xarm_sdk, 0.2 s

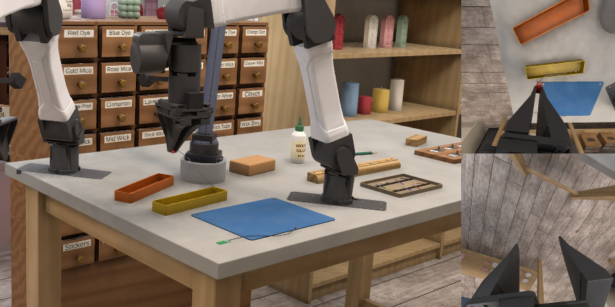R 400 -296 115, -4 0 -100, 3 100 0, 75. L 245 0 124, -1 1 -100, -67 74 1, 9. Camera 1592 392 432, -95 -20 -22, -22 98 5
right.set_servo_cartesian([399.5, -295.9, 115.4, 179.8, -2.4, 178.2])
right.set_gripper_position(850)
left.set_servo_cartesian([245.2, -0.5, 124.1, 179.2, 0.3, -138.1])
left.set_gripper_position(101)

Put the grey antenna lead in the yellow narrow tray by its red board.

left.set_servo_cartesian([245.9, -0.9, 107.3, 179.6, 0.3, -139.7])
left.set_gripper_position(62)
